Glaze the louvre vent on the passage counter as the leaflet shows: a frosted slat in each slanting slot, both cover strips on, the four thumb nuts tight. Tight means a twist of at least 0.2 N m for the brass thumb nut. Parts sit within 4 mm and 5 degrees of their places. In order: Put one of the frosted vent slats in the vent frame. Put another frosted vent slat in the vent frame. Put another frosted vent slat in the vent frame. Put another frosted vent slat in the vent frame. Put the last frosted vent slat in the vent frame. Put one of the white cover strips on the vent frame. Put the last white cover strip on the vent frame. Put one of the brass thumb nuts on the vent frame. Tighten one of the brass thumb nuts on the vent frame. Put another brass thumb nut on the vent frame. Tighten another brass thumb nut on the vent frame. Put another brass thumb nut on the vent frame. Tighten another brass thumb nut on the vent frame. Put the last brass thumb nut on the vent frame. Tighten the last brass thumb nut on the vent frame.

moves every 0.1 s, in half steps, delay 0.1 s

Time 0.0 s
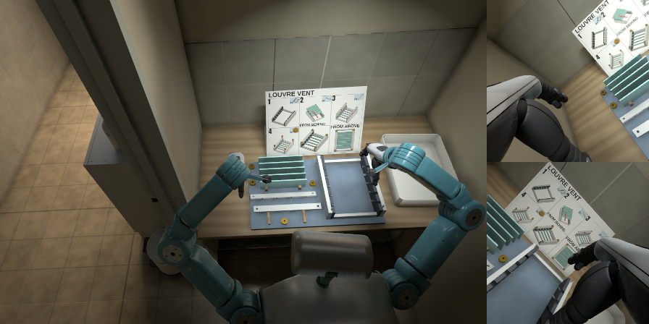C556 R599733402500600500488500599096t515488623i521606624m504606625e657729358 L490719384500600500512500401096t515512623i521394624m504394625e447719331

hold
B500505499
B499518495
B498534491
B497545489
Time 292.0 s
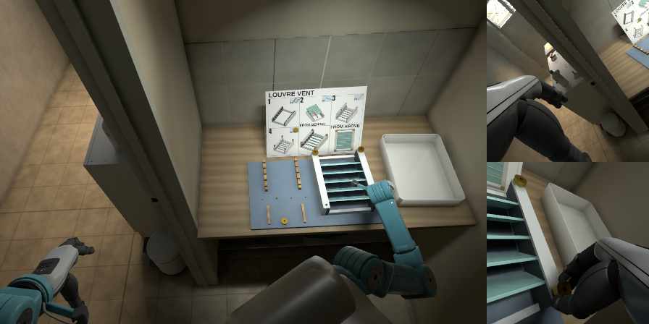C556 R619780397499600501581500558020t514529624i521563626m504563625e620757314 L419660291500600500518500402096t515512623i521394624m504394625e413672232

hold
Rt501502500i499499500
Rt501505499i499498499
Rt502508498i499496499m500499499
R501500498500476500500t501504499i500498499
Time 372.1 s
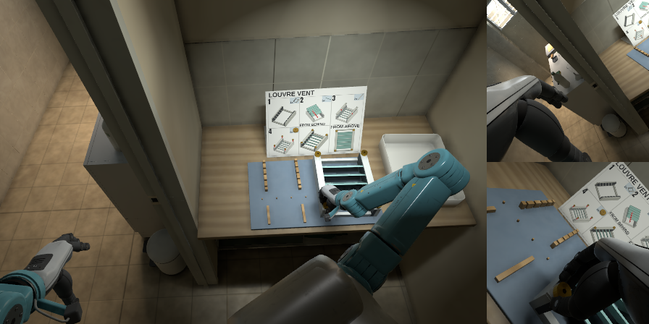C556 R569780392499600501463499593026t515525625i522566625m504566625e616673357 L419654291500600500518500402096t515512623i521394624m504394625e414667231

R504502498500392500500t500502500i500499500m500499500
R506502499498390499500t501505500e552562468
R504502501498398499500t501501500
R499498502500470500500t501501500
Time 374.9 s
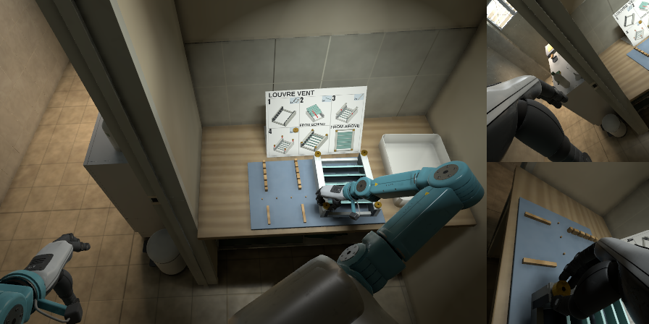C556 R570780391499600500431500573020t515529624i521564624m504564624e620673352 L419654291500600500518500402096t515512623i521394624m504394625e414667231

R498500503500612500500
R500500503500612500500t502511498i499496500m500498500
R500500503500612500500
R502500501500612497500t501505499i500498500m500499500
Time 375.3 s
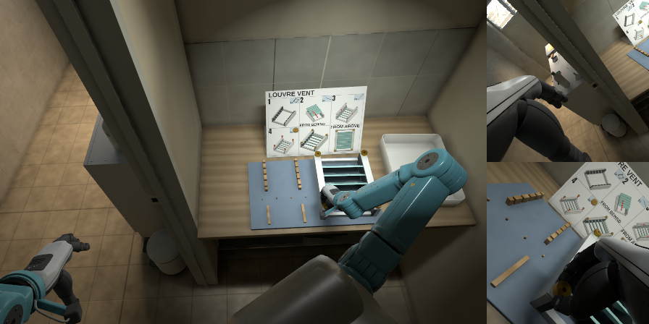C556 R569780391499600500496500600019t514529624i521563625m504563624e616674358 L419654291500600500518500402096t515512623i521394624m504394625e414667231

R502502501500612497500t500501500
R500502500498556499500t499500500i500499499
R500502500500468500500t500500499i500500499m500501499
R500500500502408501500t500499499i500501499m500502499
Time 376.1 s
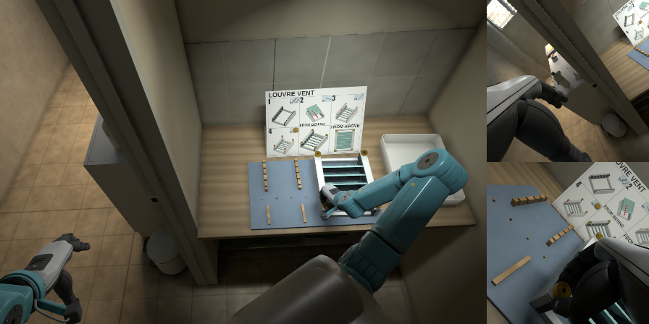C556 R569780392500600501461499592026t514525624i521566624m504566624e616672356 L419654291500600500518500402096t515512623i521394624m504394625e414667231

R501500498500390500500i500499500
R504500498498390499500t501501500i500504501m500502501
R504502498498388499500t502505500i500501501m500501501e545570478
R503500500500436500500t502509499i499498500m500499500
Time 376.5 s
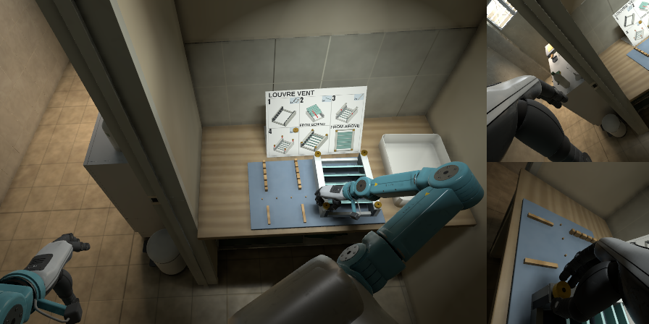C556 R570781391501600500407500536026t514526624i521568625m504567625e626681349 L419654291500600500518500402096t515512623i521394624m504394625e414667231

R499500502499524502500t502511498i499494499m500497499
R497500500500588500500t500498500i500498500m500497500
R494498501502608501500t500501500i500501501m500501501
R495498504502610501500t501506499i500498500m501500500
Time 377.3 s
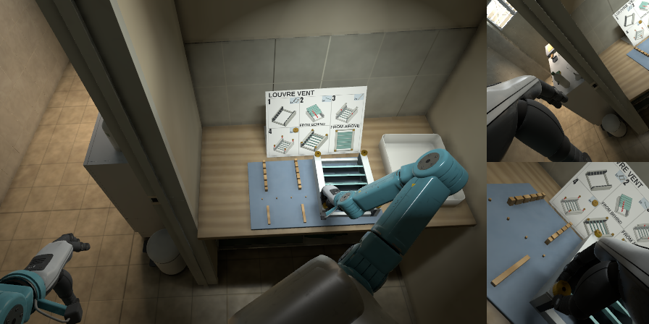C556 R570780391499600500505500600019t514530624i521564625m504564624e616677359 L419654291500600500518500402096t515512623i521394624m504394625e414667231

R500500503498612499500m500498499
R500500500500586497500t502510497i499494498m500498499
R500500500500542497500t501509498i499496499m500499499
Rt501506499i499497499
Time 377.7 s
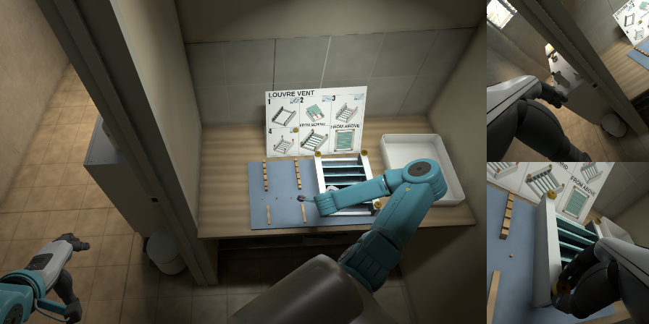C556 R569780391500600500559500581019t515530624i521565625m504563624e616693363 L419654291500600500518500402096t515512623i521394624m504394625e414667231

Ri499496499m500499500
Rt501508498i500494498
R500502503500476500500t500504499i500497499m500499500
R500502503502432501500t499500500i500500501m500500499
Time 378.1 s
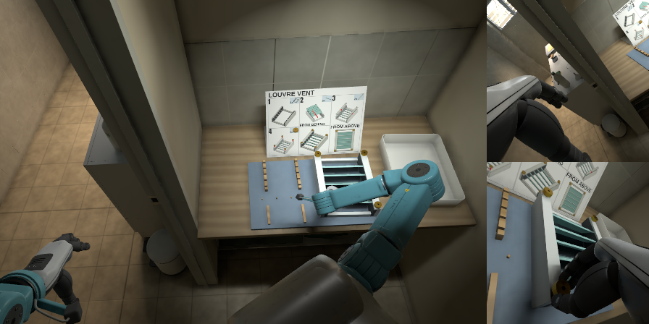C556 R570781391500600500556500583019t515530624i521564625m504563625e616693363 L419654291500600500518500402096t515512623i521394624m504394625e414667231

R499500502502400501500t500499500i500502501m500501500
R499500502500388500500t500499500i500503500m500503500
R499500502500386500500t499499499i500503499m500503500
R500498500500384500500t499499499m500503500
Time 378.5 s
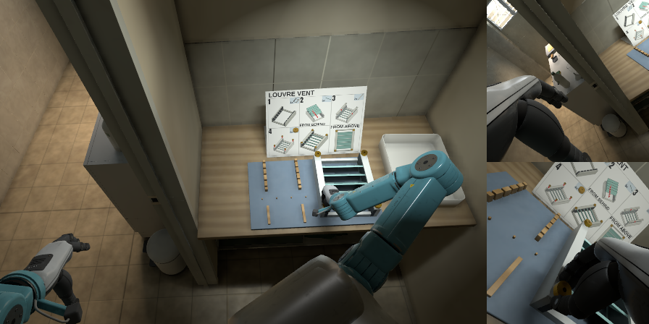C556 R569781392500600501494499600024t515527625i521567625m504565624e616678359 L419654291500600500518500402096t515512623i521394624m504394625e414667231

R501498498500386500500t499499499
R504498498500392500500
R507502497498394499500i500497501m500498501
R505504496498390499500t500504500i500499500m500500501
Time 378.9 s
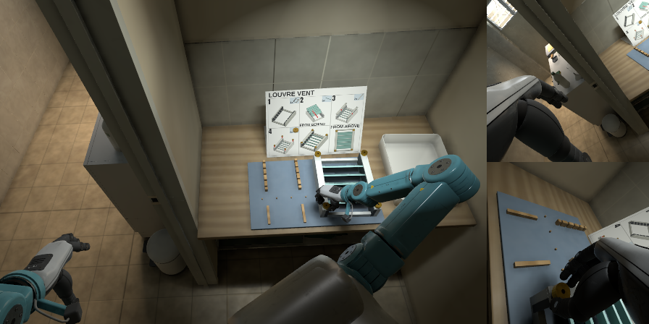C556 R569780391500600500418499558028t515525624i521568625m504567625e623676350 L419654291500600500518500402096t515512623i521394624m504394625e414667231

R504502498500420500500t501508499i500497499m500499500
R502500501500504500500t501512498i500495498m500497499
R500500500500576500500t501511498i500495499
R496498499500604500500
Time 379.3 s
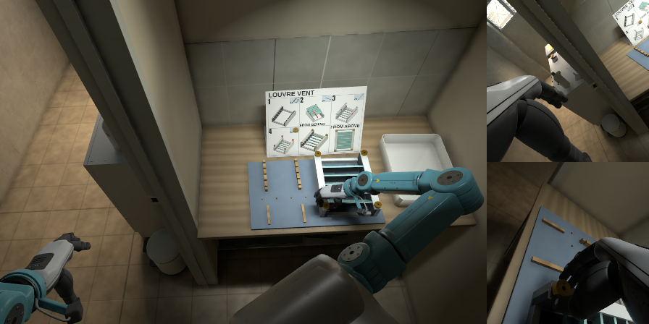C556 R570781391500600500415500552020t515530624i522565624m504564625e625678349 L419654291500600500518500402096t515512623i521394624m504394625e414667231

R496498502500608500500t502510497i499495499m500498499e444452539
R498500503500610500500i499495499
R499500502500612500500t503511497m500498500
R500500503500612500500
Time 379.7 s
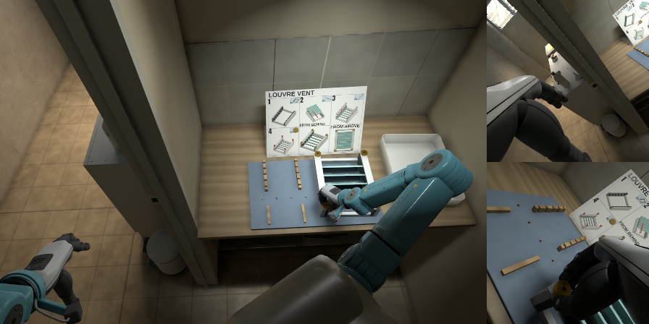C556 R569781391499600500478500598019t514529624i521564625m504563624e616674357 L419654291500600500518500402096t515512623i521394624m504394625e414667231

R500500503500612500500t502507498i500497499m500499500
R502500501500612497500t500502500i500499500m500500499
R501500498500584497500t499500500i500501500
R500500500498502499500t500499500m500502500
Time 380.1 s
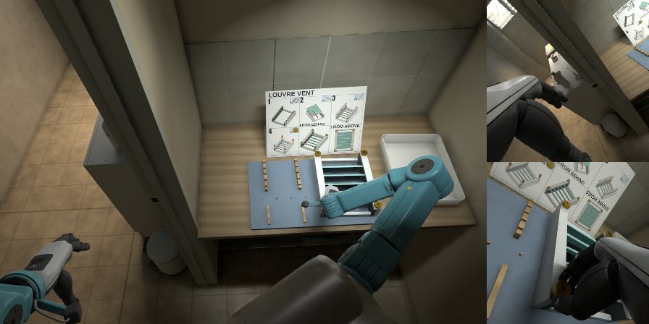C556 R569781392500600500550500586021t514528624i521565625m504563624e616691363 L419654291500600500518500402096t515512623i521394624m504394625e414667231

R499500502500428500500t500498500i500502500m500502500
R500498500502394501500m500503500e491400474
R498500499502386501500i500501500m500502500
R498500499500386500500
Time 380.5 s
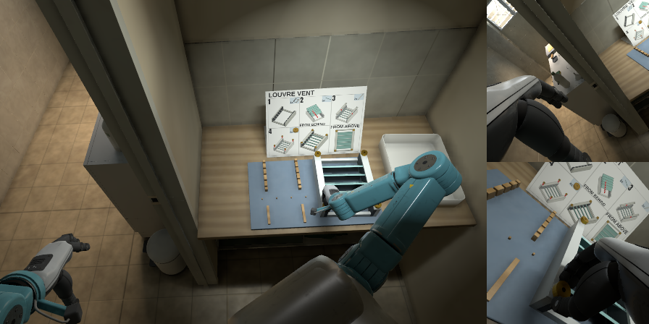C556 R569781392499600501489499599025t514526624i521567625m504566624e615675358 L419654291500600500518500402096t515512623i521394624m504394625e414667231

R500498497500388500500
R504498498500394500500t499501499
R505500496498398499500t501500500m500500501
R504502498500398497500t501503500m500502501
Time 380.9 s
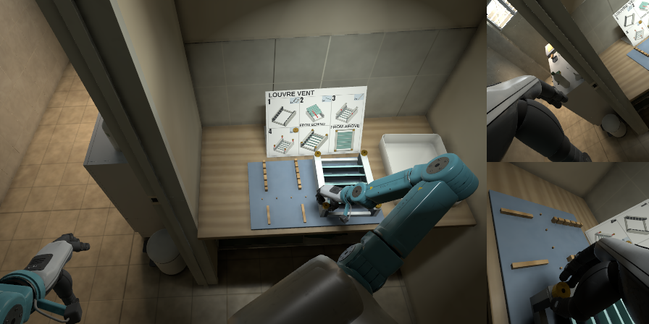C556 R569780391499600500423499563026t514526624i521566625m504566624e622675351 L419654291500600500518500402096t515512623i521394624m504394625e414667231

R503502500501400498500t501507499i500498499m500500501e534568487
R503502500500458500500t501510498i500495499m500499500
R500500500499540502500t500498501i500499501m500498501
R497498500499592502500t499500500i500501501m501500500
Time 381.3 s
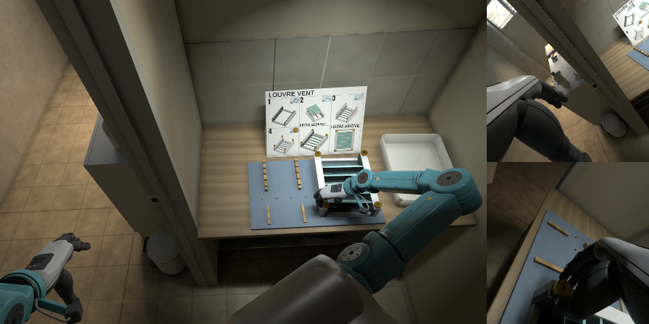C556 R570781391500600500406500533021t515530624i521565624m504566625e626682349 L419654291500600500518500402096t515512623i521394624m504394625e414667231

R497498500499606502500t501505499i500499499m500499499
R497500500500608500500t501511497i500495498m500498498
R499502502500610500500m500498499
R500500503500610500500t502511498m500498500
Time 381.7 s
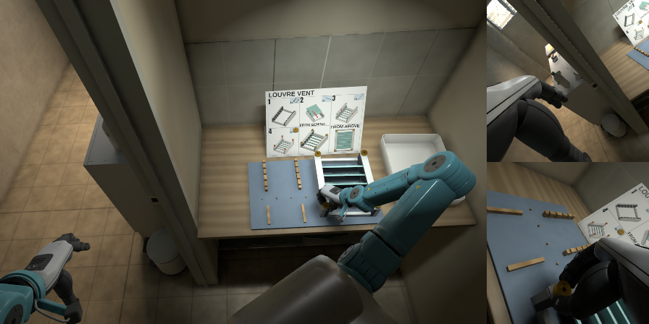C556 R569781391499600500465499594020t514529624i521564624m504565624e616672356 L419654291500600500518500402096t515512623i521394624m504394625e414667231

R500500503500610500500i499496499
R500500503500612497500t501505499i500498500m500499500
R502502501500612497500t500499500i500499500m500500499
R502502501498562499500i500499500
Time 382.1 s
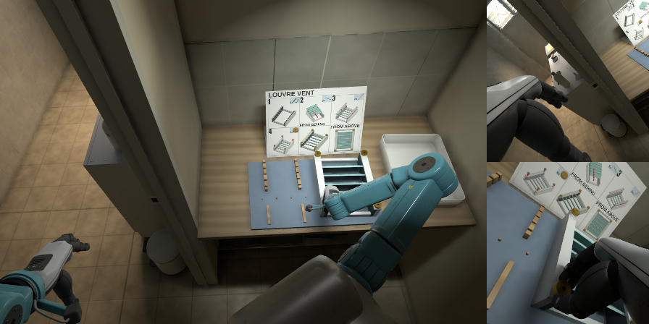C556 R569780391499600500535500594020t515530624i522565625m504564624e616683361 L419654291500600500518500402096t515512623i521394624m504394625e414667231

R499502502500476500500i500500499m500502500
R499500502502412501500t500499499i500501499
R498498499502390501500i500501500
R498498499500386500500
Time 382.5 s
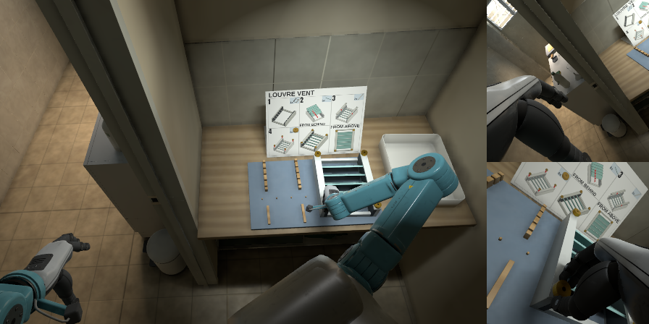C556 R569781392500600501503499600024t515527624i522566624m504566624e616678359 L419654291500600500518500402096t515512623i521394624m504394625e414667231

R497500500500386500500t499500500
R500498500500388500500i500499500
R503498500500392500500t499501500
R506500499498394499500t501499501i499502501m500502501
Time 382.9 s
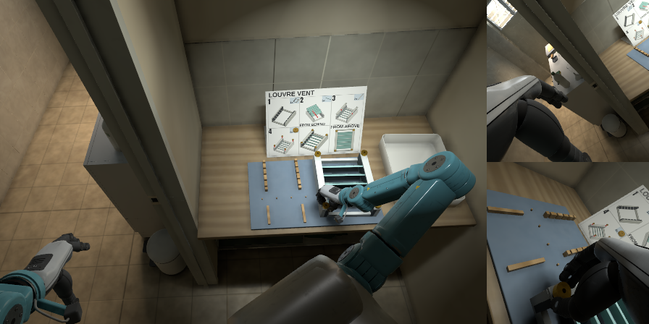C556 R569780392500600501430499572025t514526624i522565624m504566624e620673352 L419654291500600500518500402096t515512623i521394624m504394625e414667231

R504502498498394499500t501503500i499501501m500501501
R503502500500420500500t502507499i499497500m500499500
R500500500500498500500t501512497i500493498m500496499
R497500500500572500500t500499500i501500500m500498500
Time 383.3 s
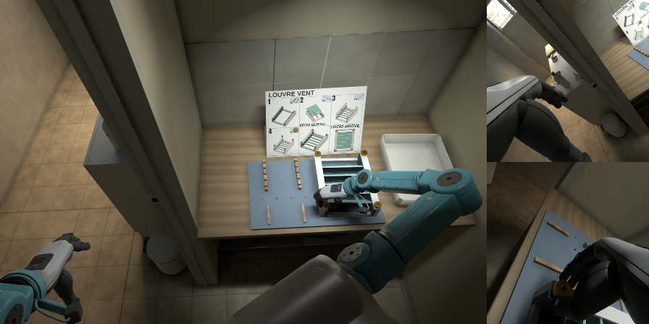C556 R570781391500600500404500529022t515529624i521565625m504566625e627683348 L419654291500600500518500402096t515512623i521394624m504394625e414667231

R497498500499606502500t500501500i500499500m500501501e454434527
R496498502500612503500t502505499i500496499m500501500
R500502503500612500500t502512497i499493498m500499499
R502502501501612498500
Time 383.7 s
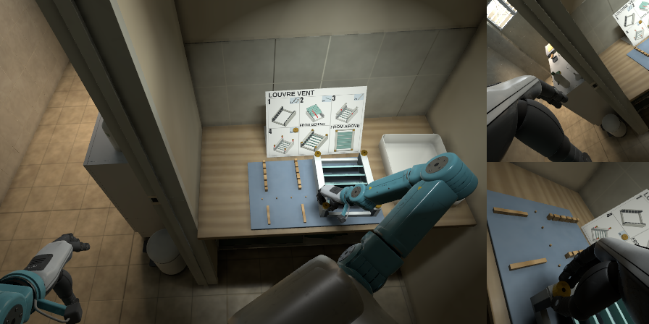C556 R569781392499600500459499591021t515528624i521563625m504565624e617672355 L419654291500600500518500402096t515512623i521394624m504394625e414667231

R502500501501612498500m500498500
R502500501498612499500
R502502501498612499500t502510498i500494499
R503500500500596497500
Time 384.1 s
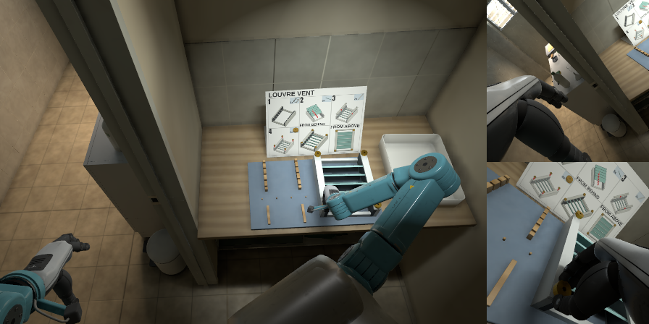C556 R569781392499600500529500596019t514530623i521564625m504564625e617682360 L419654291500600500518500402096t515512623i521394624m504394625e414667231

R504500498500556497500m500498499
hold
hold
hold
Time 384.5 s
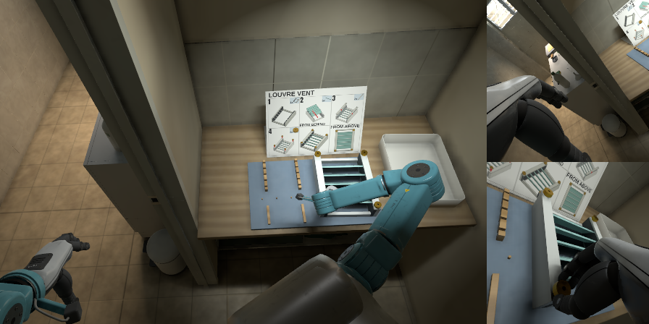C556 R569780391499600500561500580019t513530624i522564625m504564624e616695363 L419654291500600500518500402096t515512623i521394624m504394625e414667231

R503502500t502505499i499496499m500499500
Rt501501500i500499500m500499500
Rt500499500i500501500m500501500
Rt500499500i500502500m500502500
Rt500498500i500502500m500503500
Rt500498500i500502500m500503500
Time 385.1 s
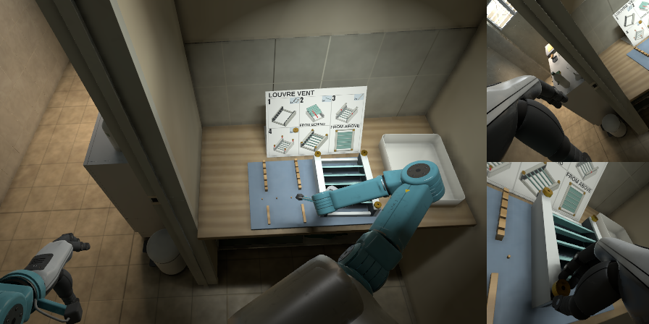C556 R570781391500600500560500580023t513529624i522566626m504565625e616695363 L419654291500600500518500402096t515512623i521394624m504394625e414667231

Rt501495500i500505500m500505500
Rt501495500i499504499
Ri499503500
Rt501498501m500501501
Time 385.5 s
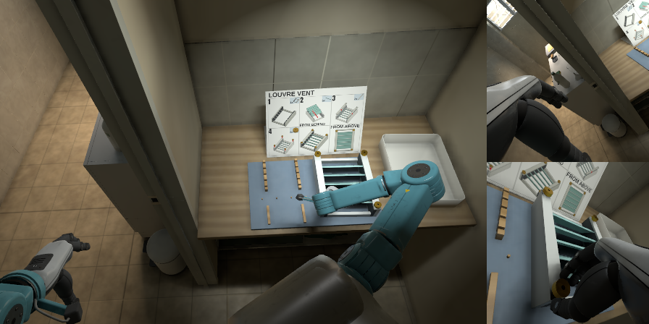C556 R570781391500600500560500580032t514523624i522571625m504570625e616695363 L419654291500600500518500402096t515512623i521394624m504394625e414667231

R499500502500486500500t501499500
R498500503500446500500
R499500502502408501500
R498498499502392501500
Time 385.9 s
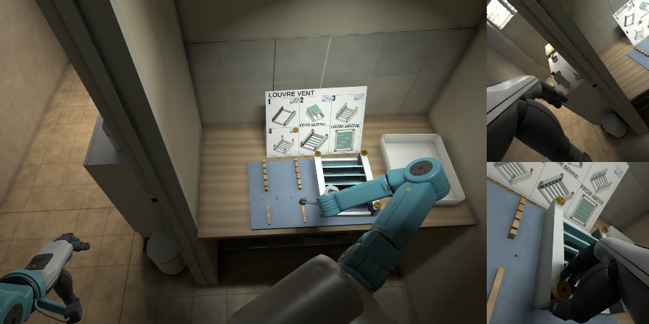C556 R569781392500600501529499596034t515523624i521571626m504571626e617685361 L419654291500600500518500402096t515512623i521394624m504394625e414667231

R498498499500388500500
R498500499500388500500m500501500
R500500497499388502500
R502500497499388502500
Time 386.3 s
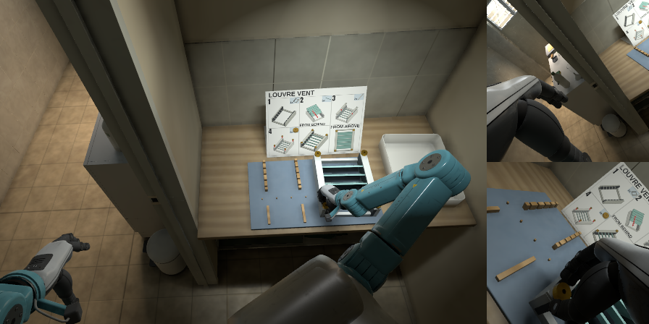C556 R568781392499600501450499586034t515523624i521571626m504571626e618673355 L419654291500600500518500402096t515512623i521394624m504394625e414667231

R507500497498388499500i500499500m500499500
R504502498500388497500t501504499i500496499m500497499e543560477
R502500501501400498500t500499501i500499500m500499500
R499500502499442502500t501504499i500497499m500498499
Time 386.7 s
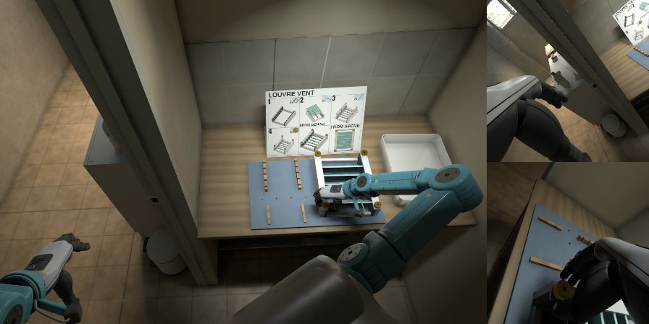C556 R569781391500600501403500525030t515524624i521569625m504570625e626682350 L419654291500600500518500402096t515512623i521394624m504394625e414667231

R500500500499482502500t500499501i500502500m500501500
R500500500500498500500i500501500
hold
hold
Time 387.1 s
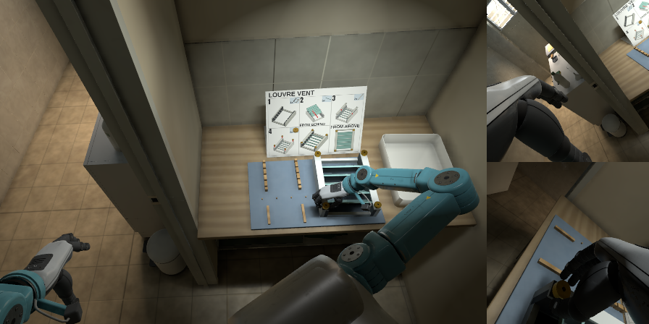C556 R570781391500600500401500516032t515524624i521570625m504570625e626684350 L419654291500600500518500402096t515512623i521394624m504394625e414667231

hold
R500500500t500504500i500498500m500498500
Rt500506500i500496500m500496500
Rt500506500i500496500m500495500
Rt500505500i500496500m500495500
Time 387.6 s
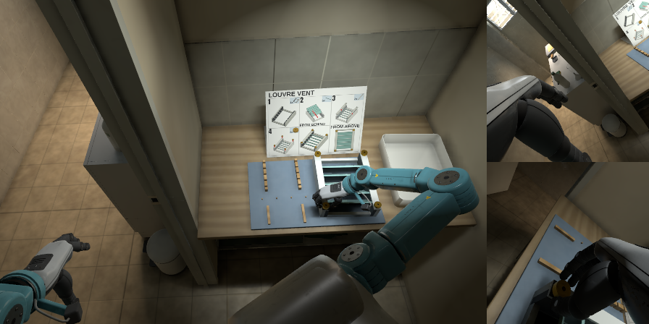C556 R570781392500600500401500517025t515527625i521567625m504567625e626684350 L419654291500600500518500402096t515512623i521394624m504394625e414667231

Rt500500499i500496500m500495500
R500500500i500496500m500495500
Ri500501500m500495500
Ri500499500m501500500
Rt501514496i499491497m500497498
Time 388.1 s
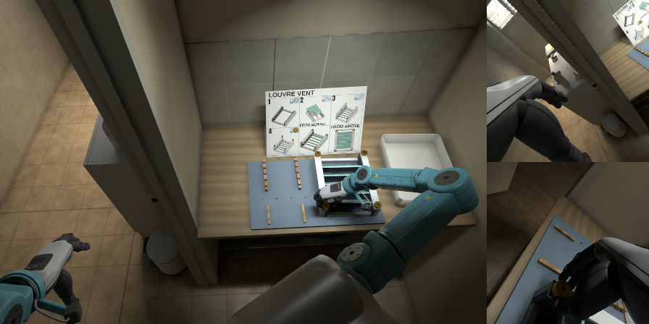C556 R569781392500600500401500517022t515527624i522565626m504562626e626684350 L419654291500600500518500402096t515512623i521394624m504394625e414667231

Rt503525492i499483494m500493496
R500500500500508500500t502522493i499485495m500493497
R500500500500546500500t503524492i499483494m501492497
R500498500500586500500
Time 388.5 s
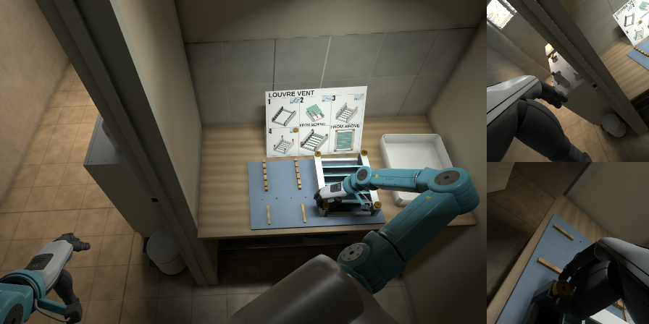C556 R570781392500600500405500530017t513530623i522563625m504561624e626682349 L419654291500600500518500402096t515512623i521394624m504394625e414667231

R500498500500606500500
R499498502500610500500t507524492
R501498506500612500500t509524491i498486495
R504500505501604498500t507519494i499491496m500493497
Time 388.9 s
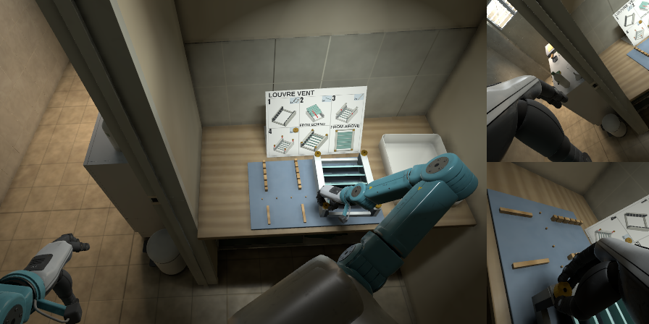C556 R569781391499600499454500589017t510530623i522560624m505563625e617672355 L419654291500600500518500402096t515512623i521394624m504394625e414667231

R506500502501566498500t503507499i500497499m500497499
Rt502500500i500501500m499500500
Rt503498500i500502500m500500499
Rt502498500i499502500m500502500
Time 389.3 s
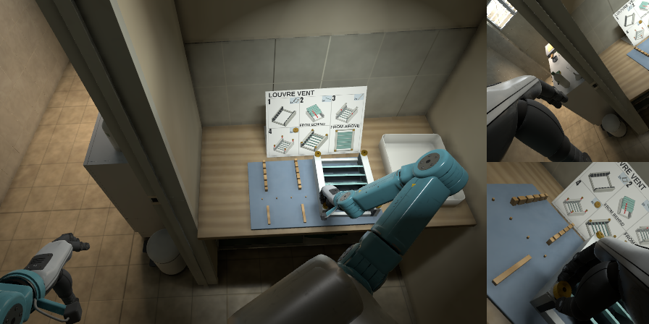C556 R570781392499600500482500598020t509528623i522563625m504563625e616674357 L419654291500600500518500402096t515512623i521394624m504394625e414667231

Rt501498500i500501500m501503500
Rt502494500i499505500m500507500
Rt503495500i499507500m500506500
Rt504496501
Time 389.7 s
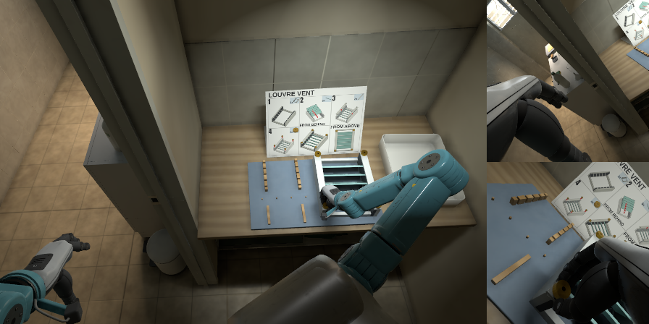C556 R570781392500600500482500598030t511524623i522568625m505569625e616674357 L419654291500600500518500402096t515512623i521394624m504394625e414667231

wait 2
Rt501500500
hold
Rt501500500
hold
R500500500500494500500
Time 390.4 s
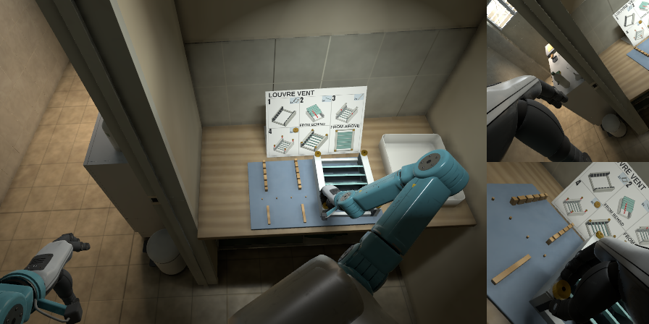C556 R570781392500600500482500598034t515522624i521571625m505571625e616674357 L419654291500600500518500402096t515512623i521394624m504394625e414667231

R499500502500456500500
R497498500502414501500
R500498500502394501500
R504500498500390500500t500502500i500499500m500499500
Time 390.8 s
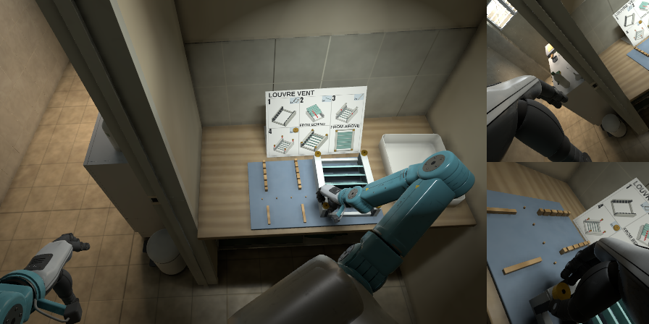C556 R569780392499600501436499577034t515522624i521571625m505571625e620673353 L419654291500600500518500402096t515512623i521394624m504394625e414667231

R504502498500390497500t500504499
R504502498500398497500t500501500
R503500500500434500500t500504499i500498500m500499500
R500500500499474502500t500499500i500500501m499500500
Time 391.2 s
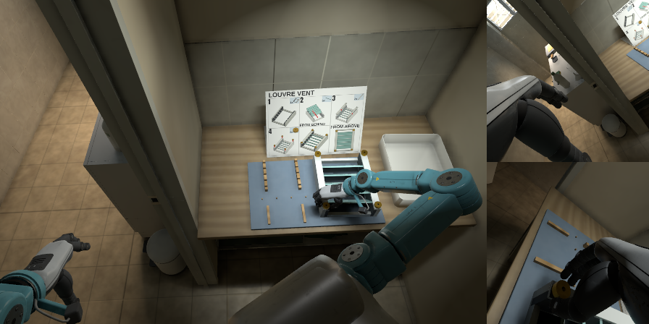C556 R570781392500600501402500519031t515524624i521570625m505570625e627684349 L419654291500600500518500402096t515512623i521394624m504394625e414667231

Rt500503500i500499500m500499500
Rt500498500i500501500m500501500
Rt500498501
Rm500501500
Rt500501500i500499500m500498500
Rt500505500i500496500m500496500
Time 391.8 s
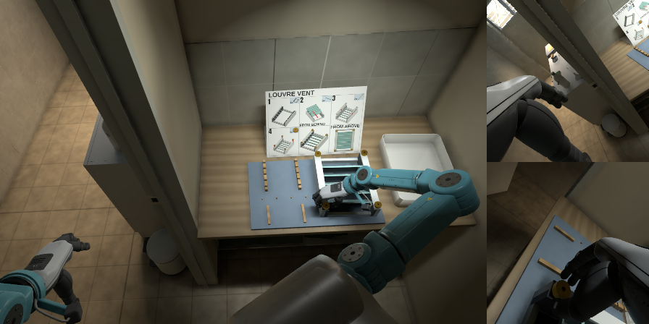C556 R570781391499600500401499517032t515523625i521570625m504570625e627685349 L419654291500600500518500402096t515512623i521394624m504394625e414667231

Rt500506500m500496500
Ri500496500m500496500
Rt500499500i500496500m500496500
Ri500496500m500496500
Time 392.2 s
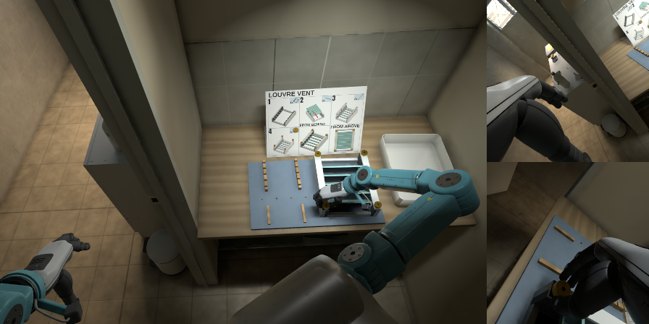C556 R570781391499600500401499517024t515527625i521566625m504566625e627685349 L419654291500600500518500402096t515512623i521394624m504394625e414667231

Ri500496500m500496500
Ri500501500m500495500
Ri500501500m500495500
Rt501513497i500492498m500497499
Rt502524492i499484495m500494496
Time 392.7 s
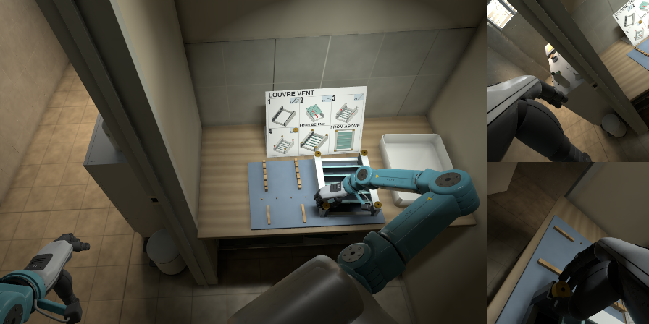C556 R569781391499600500401499517021t515527624i521564625m504561626e627685349 L419654291500600500518500402096t515512623i521394624m504394625e414667231

Rt502519495i499488497m500495497
R502500501500504500500t502519494i499488496m500494497
R500500500501536498500t502522493i499485495m500493497
R500500500501576498500t502524492i499483494m501492497
